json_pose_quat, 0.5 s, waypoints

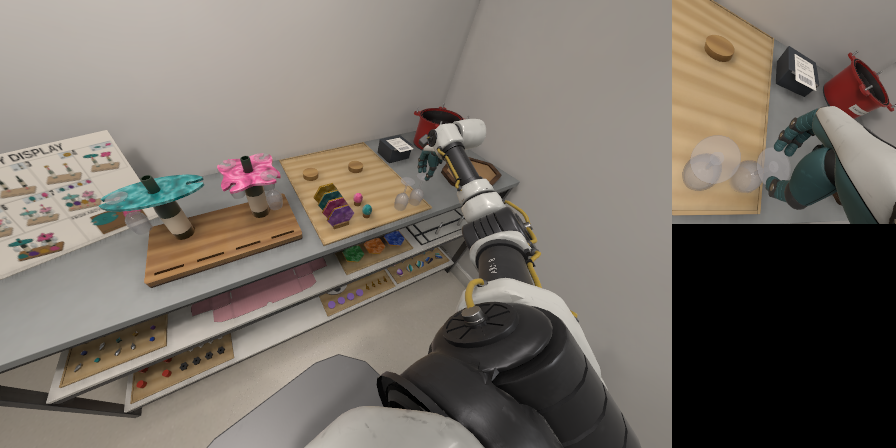R 463 -718 144, 0 0 -100, 86 -50 0, 32, tips 15 22 124, 24 67 125, 6 70 126, -10 40 61, -21 40 55. Base. Head -35 45. Camera 83 -52 622, 54 -40 -74, -57 -82 3
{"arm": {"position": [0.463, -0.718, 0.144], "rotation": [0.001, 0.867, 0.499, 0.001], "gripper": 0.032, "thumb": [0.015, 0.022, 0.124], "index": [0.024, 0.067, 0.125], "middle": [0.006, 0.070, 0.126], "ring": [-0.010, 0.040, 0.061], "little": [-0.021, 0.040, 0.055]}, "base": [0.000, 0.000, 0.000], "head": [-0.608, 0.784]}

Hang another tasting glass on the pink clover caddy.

{"arm": {"position": [0.472, -0.717, 0.158], "gripper": 0.017, "thumb": [0.016, 0.033, 0.122], "index": [0.023, 0.065, 0.124], "middle": [0.006, 0.065, 0.124], "ring": [-0.010, 0.041, 0.058], "little": [-0.021, 0.040, 0.053]}}
